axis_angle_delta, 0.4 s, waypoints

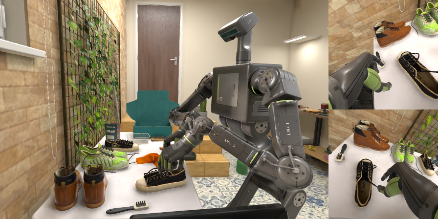R 339 -73 109, 14 26 -96, 90 -44 1, 7, tips 15 31 124, 15 63 126, 7 44 74, -10 40 66, -21 39 60. L 399 100 129, -1 -26 -97, -100 5 0, 38, tips 15 -10 124, 15 -84 125, 7 -43 74, -10 -40 66, -21 -39 60. Base. Camera 643 811 467, -29 -95 -13, -96 29 2

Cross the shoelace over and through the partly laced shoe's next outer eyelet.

right position: 1.1 -2.3 0.5; rotation: -0.13 0.02 0.99 37.7; gripper: 0.7; thumb: 0.0 -0.1 0.0; index: 0.0 0.0 0.0; middle: 0.0 0.0 -0.1; ring: 0.0 0.0 0.0; little: 0.0 0.0 0.0
left position: 0.5 -4.1 -0.4; rotation: -0.04 -0.03 1.00 13.6; gripper: 1.5; thumb: 0.0 -1.6 0.0; index: 0.0 2.0 0.0; middle: 0.0 0.0 0.0; ring: 0.0 0.0 -0.1; little: 0.0 0.0 0.0
base: 0.0 0.0 0.0
